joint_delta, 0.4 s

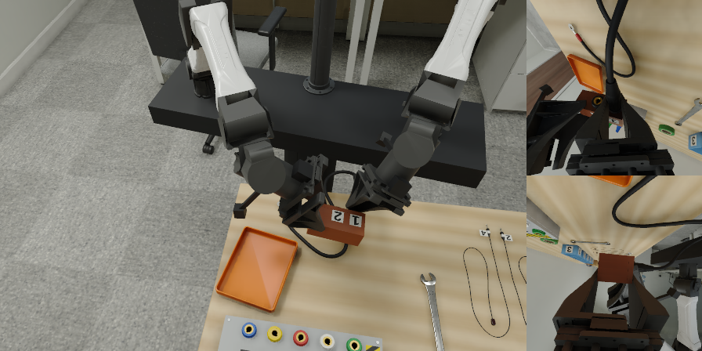R joints 36 41 70 32 43 -45, 438 105 135, -11 83 -55, -99 -13 0, 50. L joints 12 -4 131 17 74 30, 379 164 113, 50 -38 -78, -9 87 -48, 21. Camera 854 154 754, -60 -23 -77, -31 95 -4

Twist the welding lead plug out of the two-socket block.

R474479580379412547489 L422487551416327556490
